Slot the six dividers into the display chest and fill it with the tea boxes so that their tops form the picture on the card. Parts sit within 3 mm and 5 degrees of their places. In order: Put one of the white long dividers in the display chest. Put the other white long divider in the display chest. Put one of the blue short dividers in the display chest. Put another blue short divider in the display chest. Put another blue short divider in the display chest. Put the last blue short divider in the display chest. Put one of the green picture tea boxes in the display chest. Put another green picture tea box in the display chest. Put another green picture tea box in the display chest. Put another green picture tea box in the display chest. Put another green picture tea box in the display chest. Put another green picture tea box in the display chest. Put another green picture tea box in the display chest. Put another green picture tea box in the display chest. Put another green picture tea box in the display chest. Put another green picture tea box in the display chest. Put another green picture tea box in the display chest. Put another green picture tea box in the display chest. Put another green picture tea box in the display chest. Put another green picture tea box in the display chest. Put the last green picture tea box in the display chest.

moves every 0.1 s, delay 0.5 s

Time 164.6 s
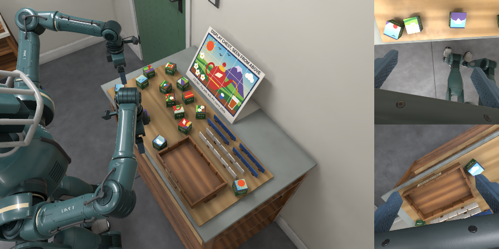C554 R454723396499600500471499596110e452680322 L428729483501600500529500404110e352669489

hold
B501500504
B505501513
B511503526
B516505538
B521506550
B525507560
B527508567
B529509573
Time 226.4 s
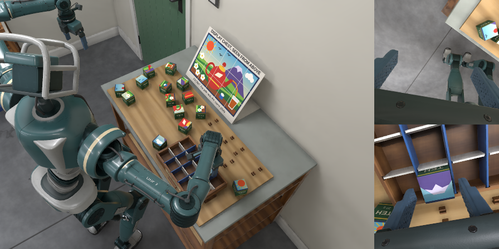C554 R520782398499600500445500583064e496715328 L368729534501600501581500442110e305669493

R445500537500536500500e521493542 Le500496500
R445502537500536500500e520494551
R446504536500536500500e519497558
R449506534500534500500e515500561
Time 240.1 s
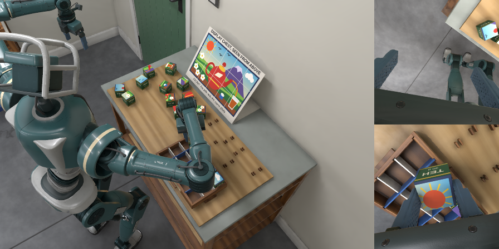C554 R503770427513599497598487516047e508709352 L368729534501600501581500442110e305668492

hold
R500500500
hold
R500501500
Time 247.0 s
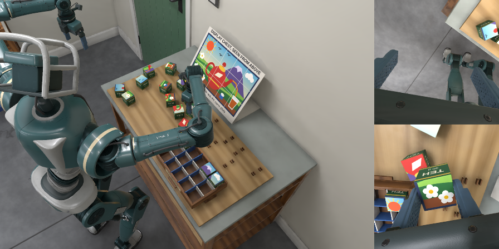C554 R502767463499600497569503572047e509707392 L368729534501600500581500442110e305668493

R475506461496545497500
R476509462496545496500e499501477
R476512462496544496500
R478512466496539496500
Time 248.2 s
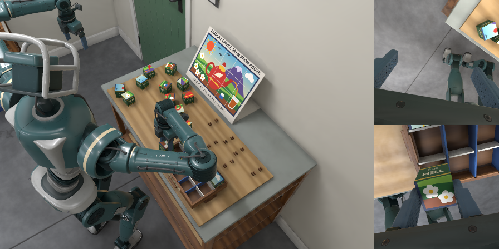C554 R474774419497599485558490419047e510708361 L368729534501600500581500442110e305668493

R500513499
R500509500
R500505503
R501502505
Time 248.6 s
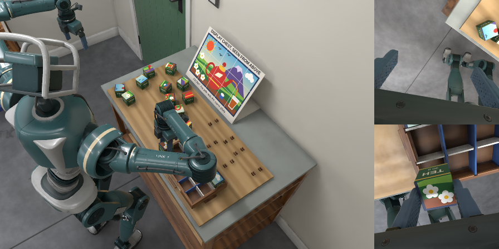C554 R474774419496599485556490418047e510708360 L368729534501600501581500442110e305668493

R501503504502500500500
R500506500504500499500
R500510497507500498500
R500514496509500498500
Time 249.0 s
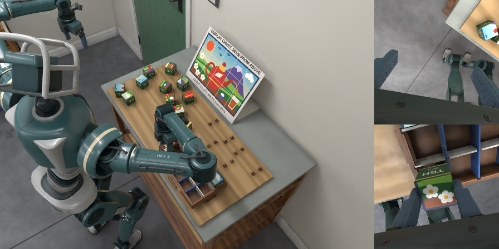C554 R474779418496599484556489418047e510710361 L368729534501600501581500442110e305668493

R499515496509500499500
R499513497507500499500
R499510498
R500507500
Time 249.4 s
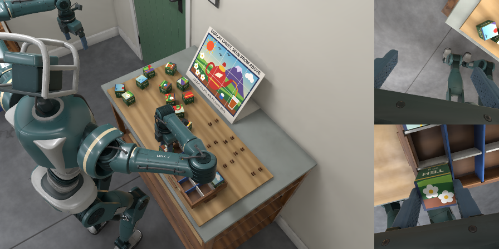C554 R474781419497599488556492417047e510711361 L368729533501600501581500442110e305668493

hold
R500501500
hold
hold
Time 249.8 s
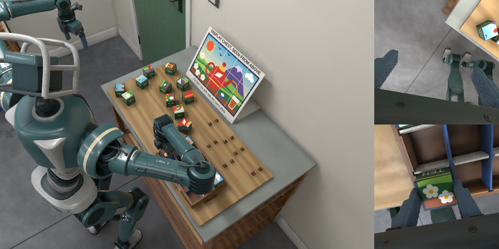C554 R474787418499600500556500417047e508714353 L368729534501600501581500442110e305668493

R500500500
hold
hold
hold
R500500500500500500517
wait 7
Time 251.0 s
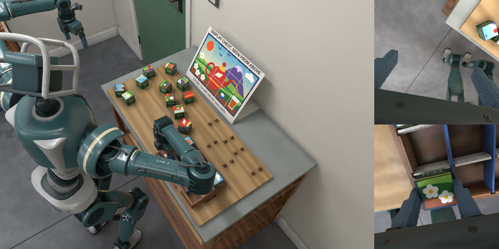C554 R474788418499600500556500417047e508714353 L368729534501600501581500442110e305668493

R500497500
R500491500
R500483500
R499475500
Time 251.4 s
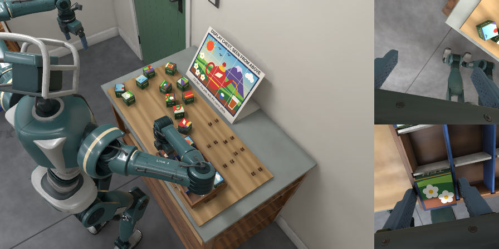C554 R474788418499600500556500417064e508714353 L368729534501600501581500442110e305668493

R498475504500496500500
R493485511500489500500
R487495520500479500500
R481499531500468500500
R477501538500461500500e506492559
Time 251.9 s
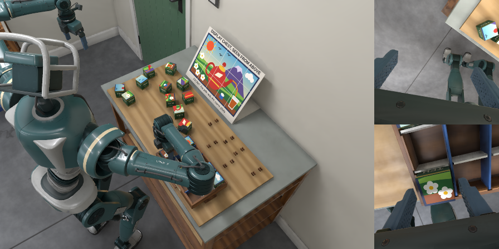C554 R474784418499600500555500417064e508713352 L368729534501600501581500442110e305668493

R474502541500458500500e502491562
R475503539501460500500
R478506534501465500500
R484506526501473500500
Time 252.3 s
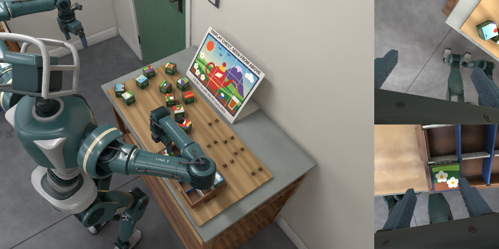C554 R471777422500600500569500427064e509711358 L368729534501600501581500442110e305668492

R491504515500484500500
R496502507500493500500
hold
hold
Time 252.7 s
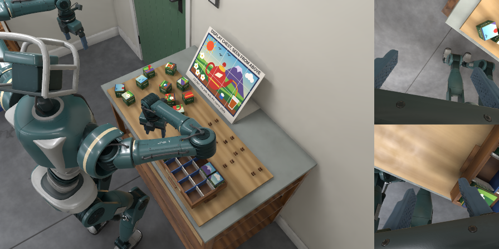C554 R460778439500600500598500479064e510708384 L368729534501600501581500442110e305668493

R500500500
hold
hold
B501503500
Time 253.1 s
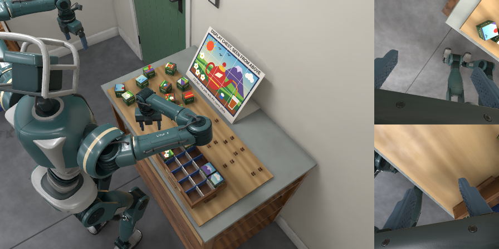C554 R455780446500600500600500507064e508709395 L368729534501600501581500442110e305668493

B503507500
B504511500
B505515500
B507518500
B508522500
B509525500
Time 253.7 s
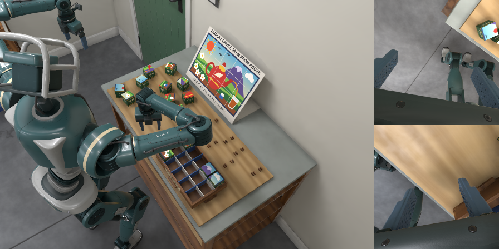C554 R455780447500600500600500506064e508709395 L368729534501600501581500442110e305668493

B510528500
B511531500
B512533500
B513535500
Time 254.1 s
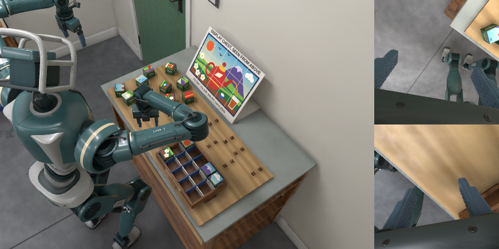C554 R451780452500600500600500506064e504709401 L365729539501600501581500442110e301668498

B514536500
B514537500
B514538500
B514539500
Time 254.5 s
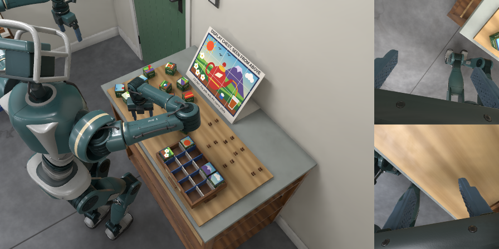C554 R444780463500600500600500506064e497709411 L357729550501600501581500442110e294668509

B514539500
B514538500
B513536500
B513535500
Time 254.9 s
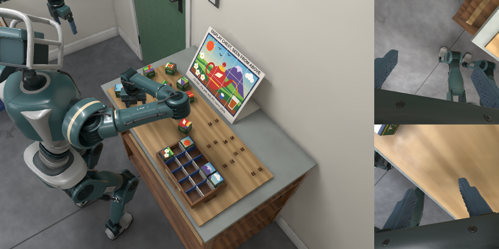C554 R435780477500600500600500506064e488709425 L348729564501600501581500442110e285668523

B513534500
B512531500
B510529500
B509526500
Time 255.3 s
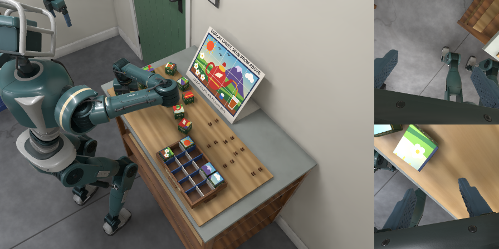C554 R425780492500600500600500506064e478709440 L338729579501600500581500442110e275668537

B508523500
B507520500
B506517500
B505513500
